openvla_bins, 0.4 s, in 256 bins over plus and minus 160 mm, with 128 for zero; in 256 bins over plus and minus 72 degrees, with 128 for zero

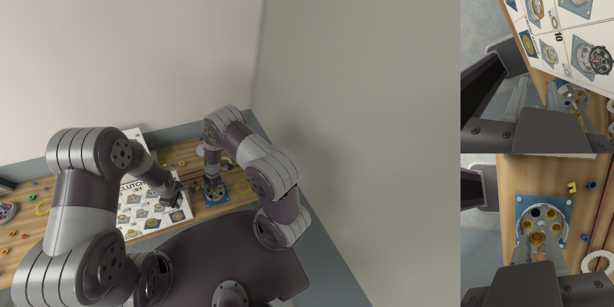R -90 166 831, -8 64 77, -54 -67 50, 24. L -230 212 716, 0 58 82, 21 -80 56, 29. Base. Camera 1754, 0 -57 -82

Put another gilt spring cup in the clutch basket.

117 149 142 128 111 112 33 128 128 128 128 128 128 79 128 128 128
